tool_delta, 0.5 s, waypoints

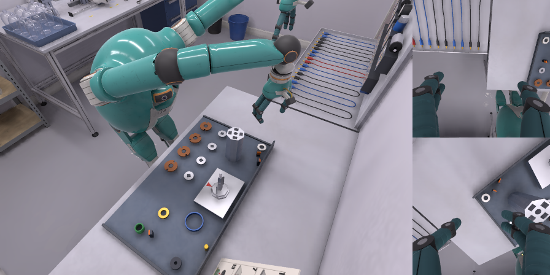R 207 543 574, 3 100 5, -93 5 -38, 71, tips 0 -45 146, 12 44 147, -12 44 147. L 287 427 906, 0 100 0, -55 0 -83, 126, tips 0 75 145, 12 -74 147, -12 -74 147. Base. Camera 728, -2 76 65, 100 2 0

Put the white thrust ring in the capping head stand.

R506507496495504500501t500500500i500499499m500499499 L500500499 B500500500
